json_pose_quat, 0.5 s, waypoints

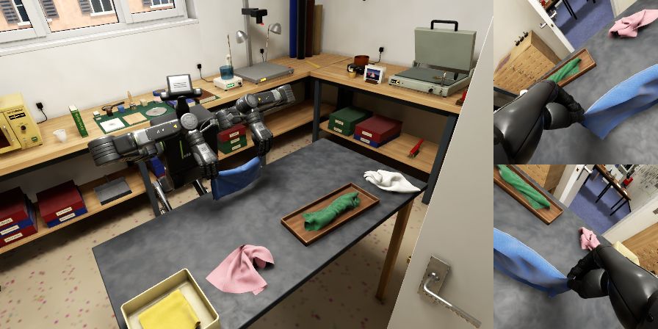R 439 -78 170, 0 3 -100, 100 -1 0, 0, tips 16 39 125, 22 51 126, 4 51 126, -12 47 121, -27 49 109. L 440 157 170, 0 -4 -100, -100 0 0, 0, tips 16 -41 126, 22 -53 126, 6 -47 125, -13 -47 122, -28 -49 109. Base. Camera 1313 -498 823, -70 47 -54, 59 80 -8
{"right": {"position": [0.439, -0.078, 0.170], "rotation": [0.013, -0.709, -0.705, -0.011], "gripper": 0.000, "thumb": [0.016, 0.039, 0.125], "index": [0.022, 0.051, 0.126], "middle": [0.004, 0.051, 0.126], "ring": [-0.012, 0.047, 0.121], "little": [-0.027, 0.049, 0.109]}, "left": {"position": [0.440, 0.157, 0.170], "rotation": [0.014, 0.706, -0.708, 0.011], "gripper": 0.000, "thumb": [0.016, -0.041, 0.126], "index": [0.022, -0.053, 0.126], "middle": [0.006, -0.047, 0.125], "ring": [-0.013, -0.047, 0.122], "little": [-0.028, -0.049, 0.109]}, "base": [0.000, 0.000, 0.000]}

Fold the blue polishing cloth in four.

{"right": {"position": [0.452, -0.078, 0.150], "rotation": [0.020, -0.710, -0.704, -0.006], "thumb": [0.020, 0.075, 0.106], "index": [0.018, 0.029, 0.114], "middle": [0.005, 0.039, 0.120]}, "left": {"position": [0.451, 0.157, 0.149], "rotation": [0.017, 0.706, -0.708, 0.007], "thumb": [0.020, -0.082, 0.104], "index": [0.018, -0.028, 0.115], "middle": [0.005, -0.037, 0.119]}}
